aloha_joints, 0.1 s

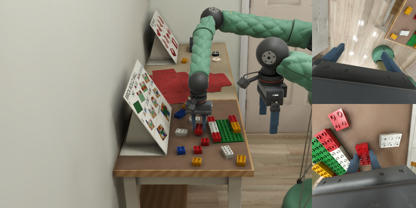R joints 103 14 -109 98 -79 73 2, 720 129 30, 0 -1 -100, 98 -20 0, 30. L joints 119 86 -91 111 -78 115 -153, 562 612 311, 0 0 -100, 0 -100 0, 110. Torso joints 486. Camera 870 1673 894, 2 -90 -43, -100 1 -6
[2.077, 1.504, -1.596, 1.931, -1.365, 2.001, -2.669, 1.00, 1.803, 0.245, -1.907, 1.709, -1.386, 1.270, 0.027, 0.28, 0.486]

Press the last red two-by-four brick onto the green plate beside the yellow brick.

[2.077, 1.505, -1.596, 1.933, -1.365, 2.000, -2.670, 1.00, 1.848, 0.236, -1.882, 1.776, -1.359, 1.283, 0.047, 0.19, 0.487]
